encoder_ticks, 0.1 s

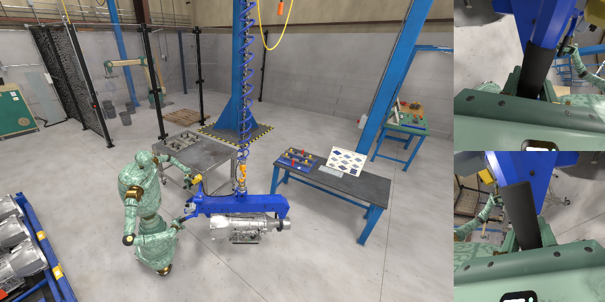R joints 7 58 -26 103 148 -60 -20, 387 -205 211, 20 94 -27, 47 -33 -82, 33. L joints 24 68 -47 105 149 -50 -20, 395 212 211, 18 -90 -40, -44 -44 78, 33. Torso joints 365. Base. Camera 770 -1407 1616, 2 86 -50, 100 -2 0
2128,2704,1753,3216,3737,1365,1826,33,2323,2817,1512,3247,3740,1481,1819,33,365,0,0,2048

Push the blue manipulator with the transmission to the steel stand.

2128,2701,1754,3210,3740,1362,1822,0,2331,2812,1509,3241,3736,1476,1824,0,364,1,-1,2048
